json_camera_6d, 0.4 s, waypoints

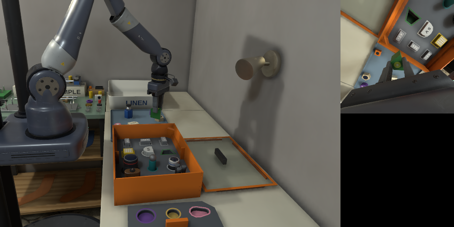R -55 -21 1067, -7 93 36, -45 29 -85, 29. Base. Camera 533, 7 -93 -36
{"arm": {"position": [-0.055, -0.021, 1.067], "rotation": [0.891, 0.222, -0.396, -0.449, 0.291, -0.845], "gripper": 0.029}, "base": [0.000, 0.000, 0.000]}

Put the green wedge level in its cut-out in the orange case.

{"arm": {"position": [-0.022, 0.042, 1.004], "rotation": [0.997, 0.078, 0.005, -0.023, 0.353, -0.935], "gripper": 0.018}, "base": [0.000, 0.000, 0.000]}
